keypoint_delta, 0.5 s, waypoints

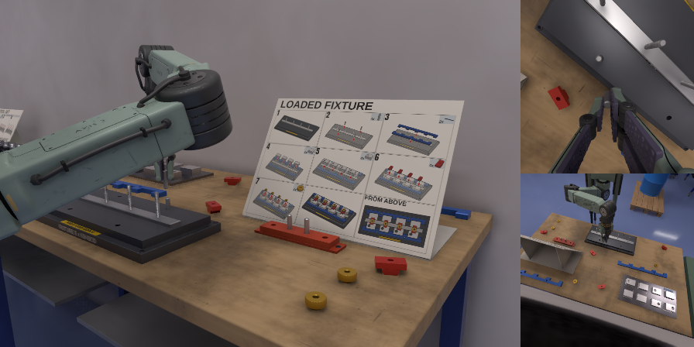R -221 197 916, 1 100 -1, -100 1 -4, 9. Base. Camera 1164, 0 22 98, 100 2 0

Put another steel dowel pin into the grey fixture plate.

R371499558488500507507500497
